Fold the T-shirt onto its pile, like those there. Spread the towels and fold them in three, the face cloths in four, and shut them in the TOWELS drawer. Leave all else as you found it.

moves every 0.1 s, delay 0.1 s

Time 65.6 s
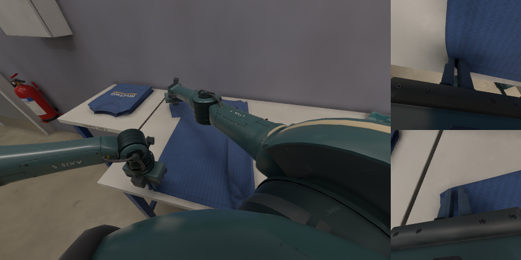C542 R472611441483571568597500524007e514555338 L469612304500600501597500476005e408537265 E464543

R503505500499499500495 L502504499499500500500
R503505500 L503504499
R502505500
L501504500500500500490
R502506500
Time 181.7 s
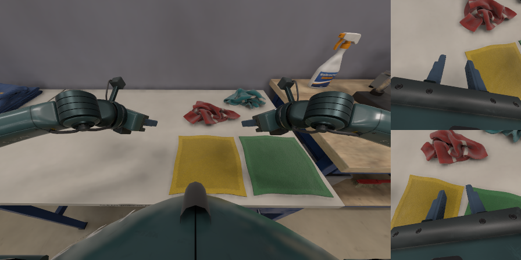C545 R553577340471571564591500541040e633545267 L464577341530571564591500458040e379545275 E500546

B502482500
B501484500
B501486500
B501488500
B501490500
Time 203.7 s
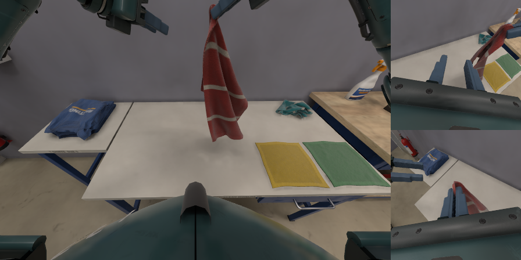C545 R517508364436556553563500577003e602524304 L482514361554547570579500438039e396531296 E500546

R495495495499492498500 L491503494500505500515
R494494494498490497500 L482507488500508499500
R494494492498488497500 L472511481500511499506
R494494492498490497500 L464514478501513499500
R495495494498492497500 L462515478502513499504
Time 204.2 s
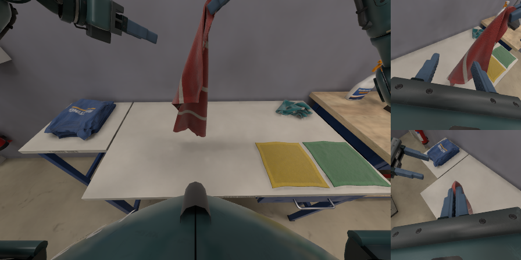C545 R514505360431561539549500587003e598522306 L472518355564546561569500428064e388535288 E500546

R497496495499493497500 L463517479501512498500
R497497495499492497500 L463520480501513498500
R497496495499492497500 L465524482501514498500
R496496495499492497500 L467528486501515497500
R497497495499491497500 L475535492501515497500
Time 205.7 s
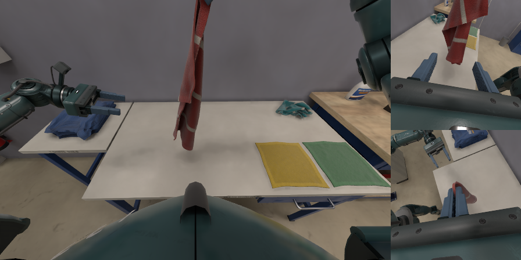C545 R511501354430571511516500599003e586515309 L444563346594530518519500402071e376555263 E500546

hold
hold
hold
hold
hold
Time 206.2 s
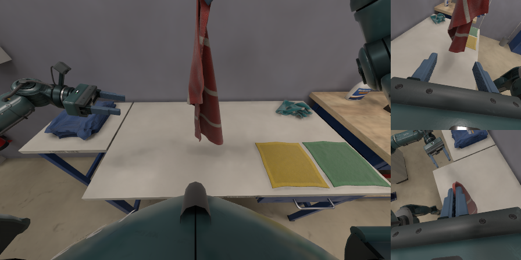C545 R511501354430571511516500599003e586515309 L444563346593531518519500402071e376555263 E500546

hold
hold
hold
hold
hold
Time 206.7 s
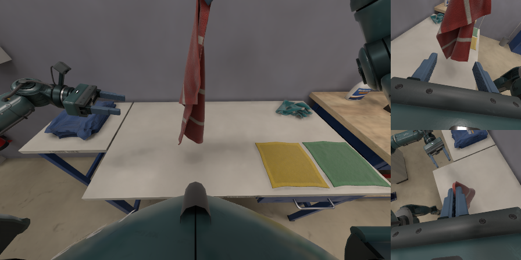C545 R511501354430571511516500599003e586515309 L444563346593531518519500402071e376555263 E500546

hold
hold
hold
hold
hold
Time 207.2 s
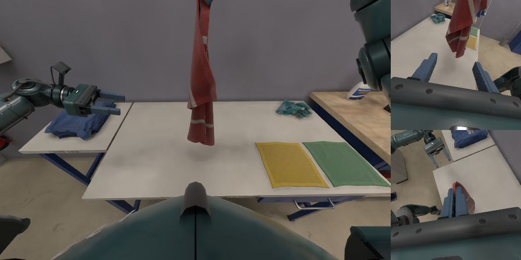C545 R511501354430571511516500599003e586515309 L444563346593531518519500402071e376555263 E500546

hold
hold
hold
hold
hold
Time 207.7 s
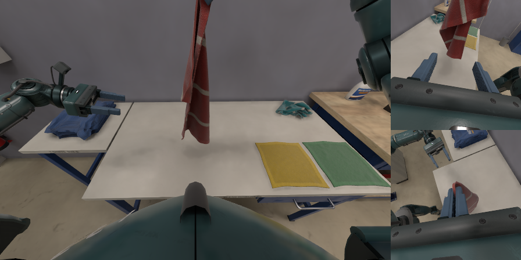C545 R511501354430571511516500599003e586515309 L444563346593531518519500402071e376555263 E500546

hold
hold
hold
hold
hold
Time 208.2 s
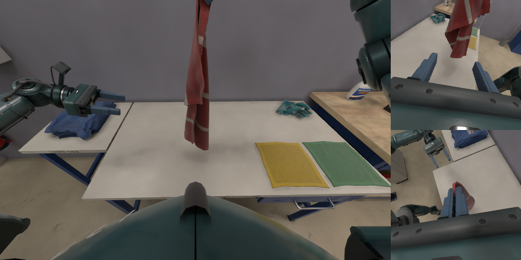C545 R511501354430571511516500599003e586515309 L444563346593531518519500402071e376555263 E500546

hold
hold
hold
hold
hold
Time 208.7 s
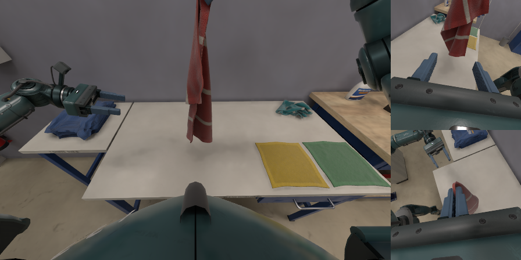C545 R511501354430571511516500599003e586515309 L444563346593531518519500402071e376555263 E500546

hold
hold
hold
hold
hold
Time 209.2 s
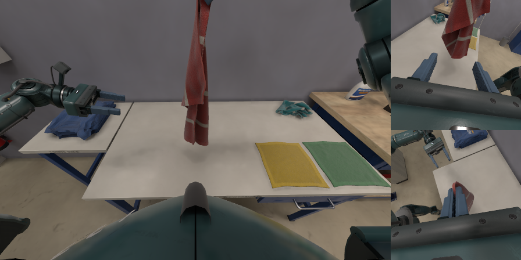C545 R511501354430571511516500599003e586515309 L444563346593531518519500402071e376555263 E500546

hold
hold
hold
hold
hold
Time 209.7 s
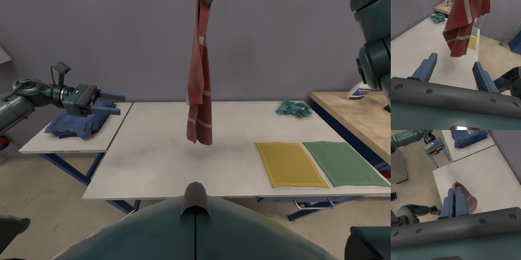C545 R511501354430571511516500599003e586515309 L444563346593531518519500402071e376555263 E500546

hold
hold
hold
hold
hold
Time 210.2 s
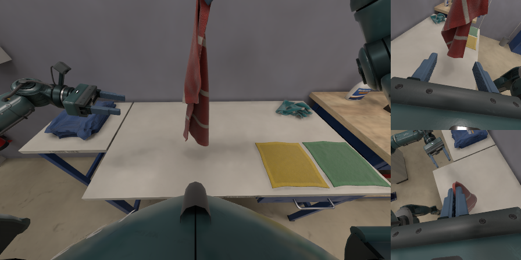C545 R511501354430571511516500599003e586515309 L444563346593531518519500402071e376555263 E500546

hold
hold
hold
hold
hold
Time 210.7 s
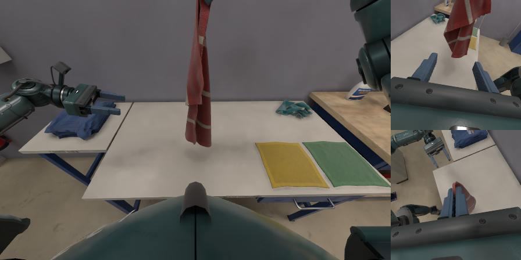C545 R511501354430571511516500599003e586515309 L444563346593531518519500402071e376555263 E500546

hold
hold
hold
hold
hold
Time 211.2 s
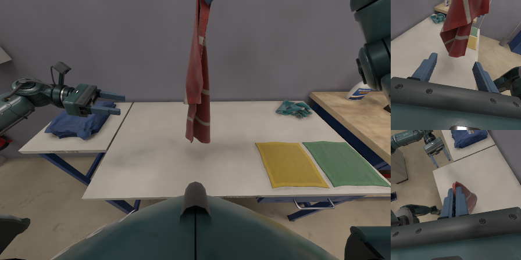C545 R511501354430571511516500599003e586515309 L444563346593531518519500402071e376555263 E500546

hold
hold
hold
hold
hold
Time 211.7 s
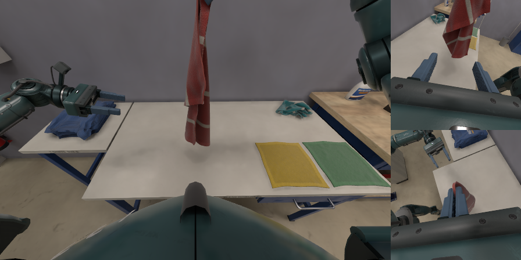C545 R511501354430571511516500599003e586515309 L444563346593531518519500402071e376555263 E500546

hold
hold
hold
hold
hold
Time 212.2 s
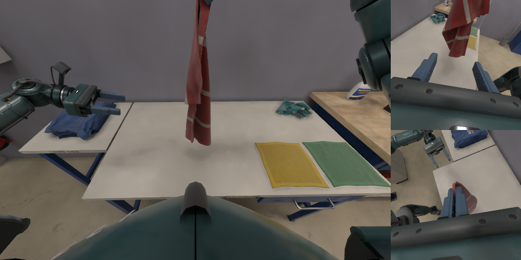C545 R511501354430571511516500599003e586515309 L444563346593531518519500402071e376555263 E500546

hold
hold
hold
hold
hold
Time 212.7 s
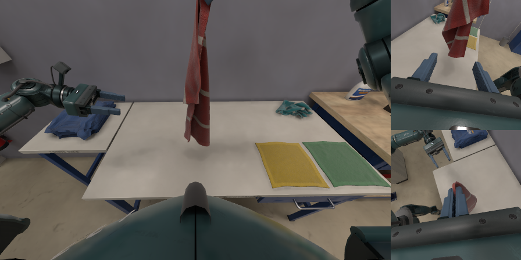C545 R511501354430571511516500599003e586515309 L444563346593531518519500402071e376555263 E500546

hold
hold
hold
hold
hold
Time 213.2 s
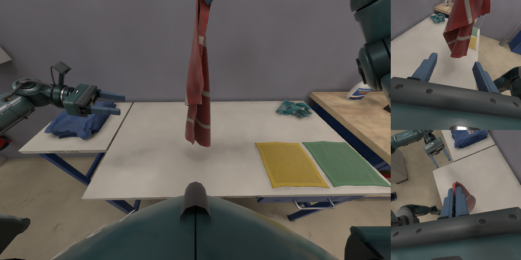C545 R511501354430571511516500599003e586515309 L444563346593531518519500402071e376555263 E500546

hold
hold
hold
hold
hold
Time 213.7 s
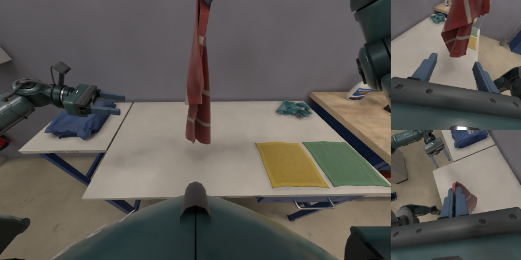C545 R511501354430571511516500599003e586515309 L444563346593531518519500402071e376555263 E500546

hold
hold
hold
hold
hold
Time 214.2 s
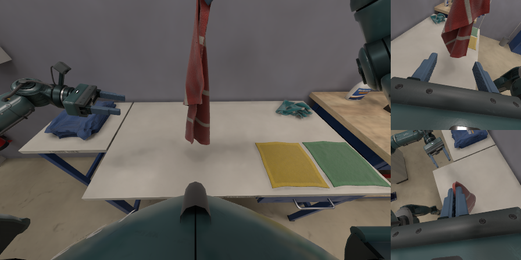C545 R511501354430571511516500599003e586515309 L444563346593531518519500402071e376555263 E500546

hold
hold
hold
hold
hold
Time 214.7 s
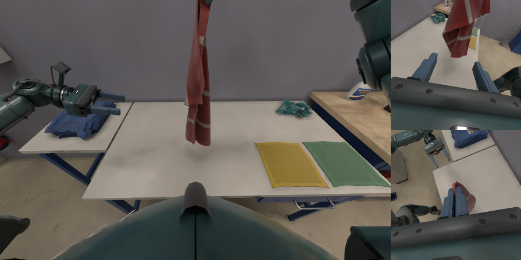C545 R511501354430571511516500599003e586515309 L444563346593531518519500402071e376555263 E500546

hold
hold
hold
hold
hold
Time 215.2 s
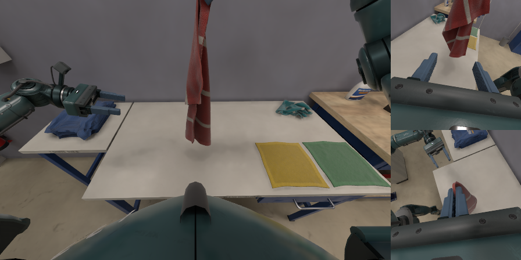C545 R511501354430571511516500599003e586515309 L444563346593531518519500402071e376555263 E500546

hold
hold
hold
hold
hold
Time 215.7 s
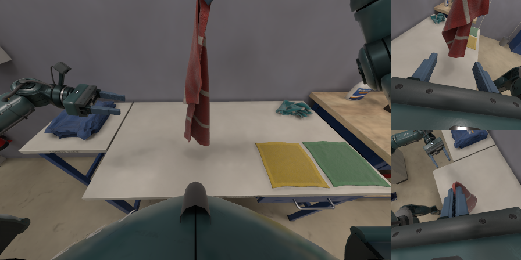C545 R511501354430571511516500599003e586515309 L444563346593531518519500402071e376555263 E500546

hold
L505497496500498502500
L512493492499495503500
L520489487498492505500
L525486484498490507500
L529483482498487508500
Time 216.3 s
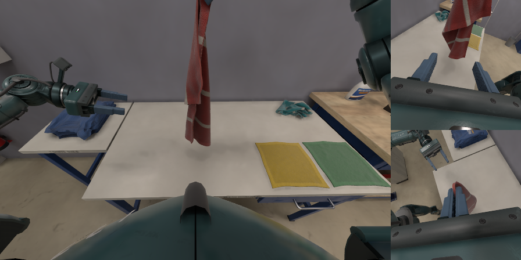C545 R511501354430571511516500599003e586515309 L450559342590536526528500404071e374552259 E500546

L532482481497486508500
L534483481496485508500
L533485483496485507500
L532487487496484506500
L531489490495483506500
